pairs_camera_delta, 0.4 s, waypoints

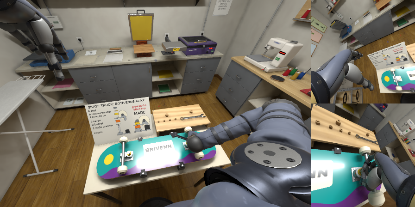R 206 247 707, 0 71 70, 41 -64 65, 5, tips 14 33 107, 19 61 109, 6 45 63, -10 43 56, -22 42 51. L -236 -97 278, 0 72 70, 46 62 -64, 96, tips 15 12 123, 21 -106 124, 4 -106 125, -13 -107 122, -28 -104 102. Base. Camera 1629, 0 -72 -70

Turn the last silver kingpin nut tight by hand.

R: position x=+0 y=+0 z=+0 rotation rx=-0.1 ry=+0.9 rz=+0.7 grip=+9 thumb thumb_x=+1 thumb_y=-7 thumb_z=+1 index index_x=-1 index_y=+7 index_z=-1 middle middle_x=+0 middle_y=-1 middle_z=+3 ring ring_x=+0 ring_y=+0 ring_z=+1 little little_x=+1 little_y=-1 little_z=+1 | L: position x=+0 y=+0 z=+0 | base forward=+0 left=+0 turn_left=+0.0
